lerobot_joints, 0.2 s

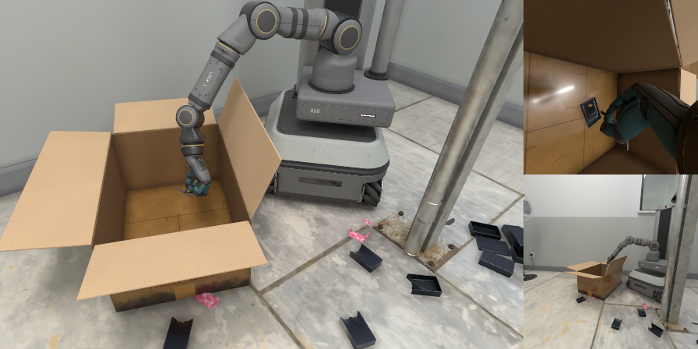R joints 59 72 8 72 -140 -35 21, 424 -365 155, 22 -42 -88, 51 82 -26, 0, tips 15 31 90, 16 42 92, 5 38 54. Torso joints 8. Camera 1143 -77 784, -80 -10 -59, -15 99 3
{"j1.pos": 59.1, "j2.pos": 71.6, "j3.pos": 8.1, "j4.pos": 72.1, "j5.pos": -139.9, "j6.pos": -35.2, "j7.pos": 21.3, "grip.pos": 0, "thumb_x.pos": 14.5, "thumb_y.pos": 31.4, "thumb_z.pos": 90.5, "index_x.pos": 16.2, "index_y.pos": 42.4, "index_z.pos": 91.5, "middle_x.pos": 5.4, "middle_y.pos": 37.7, "middle_z.pos": 54.3, "t1.pos": 7.9}

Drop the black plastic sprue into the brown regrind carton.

{"j1.pos": 58.9, "j2.pos": 72.0, "j3.pos": 7.7, "j4.pos": 71.8, "j5.pos": -140.0, "j6.pos": -35.0, "j7.pos": 21.2, "grip.pos": 0, "thumb_x.pos": 15.4, "thumb_y.pos": 35.0, "thumb_z.pos": 88.0, "index_x.pos": 17.1, "index_y.pos": 39.3, "index_z.pos": 89.0, "middle_x.pos": 5.4, "middle_y.pos": 37.7, "middle_z.pos": 54.2, "t1.pos": 7.9}
